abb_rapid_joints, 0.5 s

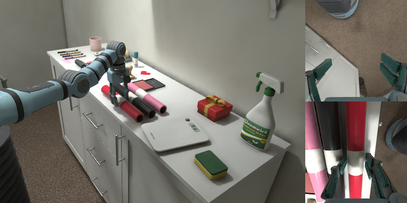R joints 76 23 34 4 -107 -66, 538 -421 37, 5 -5 -100, -71 70 -7, 50. L joints 69 0 46 0 -115 0, 552 212 7, 0 0 -100, 0 100 0, 120. Torso joints 195. Camera -388 -675 570, 86 10 -49, 15 -99 5
T_ROB_R: MoveAbsJ [76.4,22.9,33.6,4.0,-107.4,-66.1], vmax, fine, tool0;
T_ROB_R: g_MoveTo 50.4;
T_ROB_L: MoveAbsJ [68.6,0.0,46.2,0.0,-114.7,-0.1], vmax, fine, tool0;
T_ROB_L: g_MoveTo 120.0;
Set_torso [195.0];

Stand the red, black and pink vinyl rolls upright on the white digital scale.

T_ROB_R: MoveAbsJ [75.3,22.9,33.3,4.5,-105.9,-65.9], vmax, fine, tool0;
T_ROB_L: MoveAbsJ [68.6,0.0,46.1,-0.1,-114.7,-0.1], vmax, fine, tool0;
